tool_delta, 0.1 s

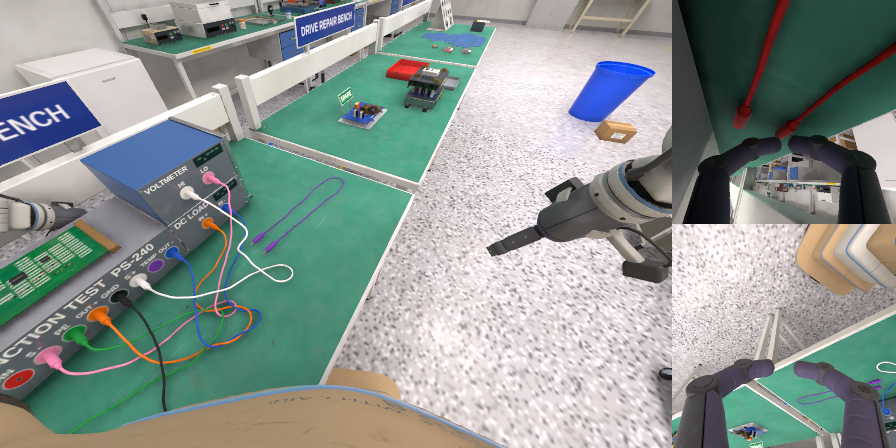R 278 307 213, -11 96 27, -92 0 -39, 19, tips 0 -18 130, 0 17 130. L -620 484 424, 12 76 63, -99 10 7, 6, tips 0 12 130, 0 -10 130. Base. Camera 1349, 0 77 64, 100 0 0

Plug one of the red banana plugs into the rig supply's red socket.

R500500500500500500500t500499500i500500500 L500500500500500500515t500507501i500491501 B500500500
